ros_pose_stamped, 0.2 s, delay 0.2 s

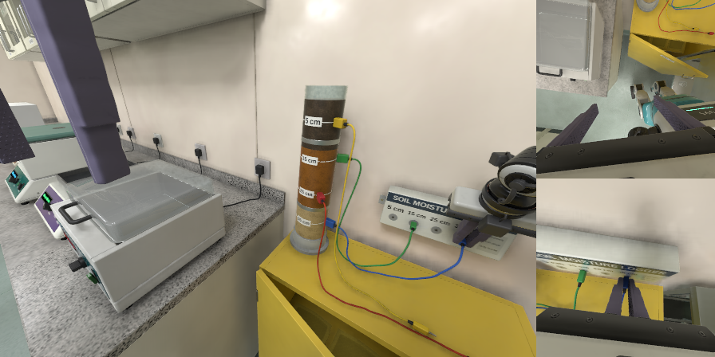R 666 -292 154, 49 -15 -86, -28 -96 1, 12. L 254 270 431, 0 0 -100, 0 -100 0, 128. Base. Camera 153 31 489, 86 30 -42, 33 -94 0
right_pose: {position: {x: 0.6658, y: -0.2919, z: 0.1538}, orientation: {x: 0.955, y: -0.137, z: 0.260, w: 0.041}}
right_gripper: {position: 0.0117}
left_pose: {position: {x: 0.2538, y: 0.2703, z: 0.4310}, orientation: {x: 1.000, y: 0.000, z: 0.002, w: 0.000}}
left_gripper: {position: 0.1280}
base: {forward: 0.0000, left: 0.0000, turn_left: 0.000}

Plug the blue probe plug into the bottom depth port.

right_pose: {position: {x: 0.6773, y: -0.2959, z: 0.1529}, orientation: {x: 0.951, y: -0.137, z: 0.275, w: 0.041}}
right_gripper: {position: 0.0000}
left_pose: {position: {x: 0.2572, y: 0.2696, z: 0.4302}, orientation: {x: 1.000, y: 0.000, z: 0.000, w: 0.000}}
base: {forward: 0.0002, left: 0.0000, turn_left: 0.000}
